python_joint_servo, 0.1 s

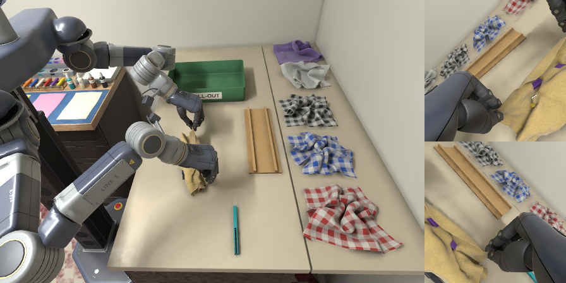R joints 55 77 -78 104 66 -67 28, 523 -166 65, 2 9 -100, 93 36 5, 0, tips 15 46 123, 22 52 126, 5 45 123, -13 47 122, -28 49 109. L joints 23 73 -76 111 39 -97 69, 475 30 65, 6 -1 -100, -99 9 -6, 0, tips 14 -42 124, 21 -50 126, 5 -49 126, -12 -47 121, -28 -49 109. Torso joints 562. Base. Camera 602 -637 641, -7 71 -70, 100 4 -7
right.servo_j([0.968, 1.344, -1.359, 1.824, 1.152, -1.165, 0.481])
right.gripper.move(0.000)
right.move_thumb(0.015, 0.046, 0.123)
right.move_index(0.022, 0.052, 0.126)
right.move_middle(0.005, 0.045, 0.123)
right.move_ring(-0.013, 0.047, 0.122)
right.move_little(-0.028, 0.049, 0.109)
left.servo_j([0.404, 1.275, -1.321, 1.930, 0.676, -1.689, 1.204])
left.gripper.move(0.000)
left.move_thumb(0.014, -0.042, 0.124)
left.move_index(0.021, -0.050, 0.126)
left.move_middle(0.005, -0.049, 0.126)
left.move_ring(-0.012, -0.047, 0.121)
left.move_little(-0.028, -0.049, 0.109)
torso.move(0.562)
base.move(0.000, 0.000, 0.000)

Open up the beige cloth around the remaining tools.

right.servo_j([0.979, 1.357, -1.352, 1.855, 1.137, -1.174, 0.512])
right.move_thumb(0.020, 0.082, 0.102)
right.move_index(0.018, 0.028, 0.115)
right.move_middle(0.005, 0.039, 0.120)
left.servo_j([0.411, 1.287, -1.309, 1.941, 0.682, -1.689, 1.189])
left.move_thumb(0.020, -0.080, 0.102)
left.move_index(0.019, -0.028, 0.114)
left.move_middle(0.005, -0.036, 0.119)
left.move_ring(-0.012, -0.048, 0.122)
